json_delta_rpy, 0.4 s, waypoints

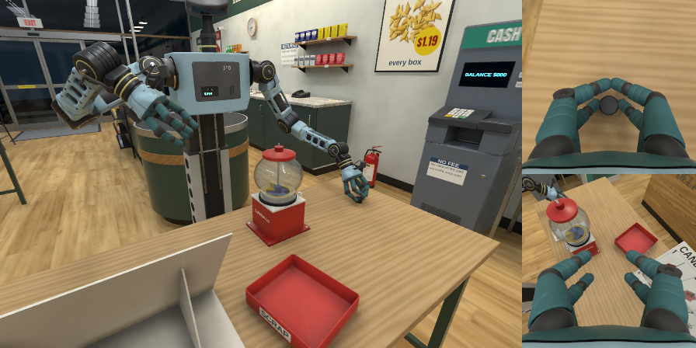R 513 -260 386, 36 64 -68, 87 -49 0, 46, tips 19 -31 131, 19 31 131, -19 31 131, -19 -31 131. L 539 422 31, 67 0 -74, 0 -100 0, 0, tips 19 9 126, 19 -4 125, -19 -20 131, -19 20 131. Base. Camera 1100 -418 519, -78 49 -38, 53 85 -1

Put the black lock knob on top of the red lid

{"right": {"position": {"x": 0.2, "y": 0.2, "z": 0.0}, "thumb": {"thumb_x": 0.0, "thumb_y": -0.1, "thumb_z": 0.0}, "index": {"index_x": 0.0, "index_y": 0.3, "index_z": 0.0}, "middle": {"middle_x": 0.0, "middle_y": -0.3, "middle_z": 0.0}, "ring": {"ring_x": 0.0, "ring_y": 0.3, "ring_z": -0.1}}, "left": {"position": {"x": -0.8, "y": -10.3, "z": 39.0}, "rotation": {"roll": 0.0, "pitch": 0.2, "yaw": -0.5}, "thumb": {"thumb_x": 0.0, "thumb_y": -2.6, "thumb_z": -1.2}, "index": {"index_x": 0.0, "index_y": 4.0, "index_z": -1.9}, "middle": {"middle_x": 0.0, "middle_y": 23.0, "middle_z": -9.6}, "ring": {"ring_x": 0.0, "ring_y": -21.9, "ring_z": -9.3}}, "base": {"forward": -0.1, "left": 0.1, "turn_left": 0.0}}
